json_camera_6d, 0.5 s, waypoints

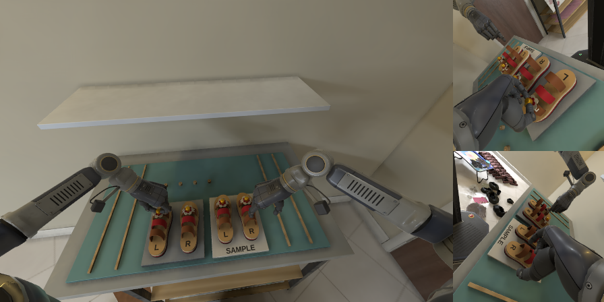R 119 200 564, 0 73 68, -99 8 -8, 43, tips 15 7 125, 15 87 125, 7 43 74, -10 40 66, -22 39 59. L -237 215 624, -1 73 68, -99 -8 8, 3, tips 18 -34 106, 18 -60 108, 7 -43 68, -10 -40 60, -21 -41 54. Base. Camera 669, 0 -73 -68
{"right": {"position": [0.119, 0.200, 0.564], "rotation": [0.116, 0.677, -0.727, -0.993, 0.081, -0.083], "gripper": 0.043, "thumb": [0.015, 0.007, 0.125], "index": [0.015, 0.087, 0.125], "middle": [0.007, 0.043, 0.074], "ring": [-0.010, 0.040, 0.066], "little": [-0.022, 0.039, 0.059]}, "left": {"position": [-0.237, 0.215, 0.624], "rotation": [-0.116, 0.676, -0.727, -0.993, -0.083, 0.082], "gripper": 0.003, "thumb": [0.018, -0.034, 0.106], "index": [0.018, -0.060, 0.108], "middle": [0.007, -0.043, 0.068], "ring": [-0.010, -0.040, 0.060], "little": [-0.021, -0.041, 0.054]}, "base": [0.000, 0.000, 0.000]}

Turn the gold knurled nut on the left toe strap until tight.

{"right": {"position": [0.120, 0.200, 0.564], "rotation": [0.116, 0.677, -0.727, -0.993, 0.081, -0.083], "gripper": 0.043, "thumb": [0.015, 0.007, 0.125], "index": [0.015, 0.086, 0.125], "middle": [0.007, 0.043, 0.074], "ring": [-0.010, 0.040, 0.066], "little": [-0.021, 0.039, 0.059]}, "left": {"position": [-0.235, 0.216, 0.623], "rotation": [-0.715, 0.477, -0.511, -0.699, -0.486, 0.524], "gripper": 0.005, "thumb": [0.018, -0.032, 0.106], "index": [0.018, -0.062, 0.108], "middle": [0.007, -0.043, 0.067], "ring": [-0.010, -0.040, 0.060], "little": [-0.021, -0.040, 0.054]}, "base": [0.000, 0.000, 0.000]}
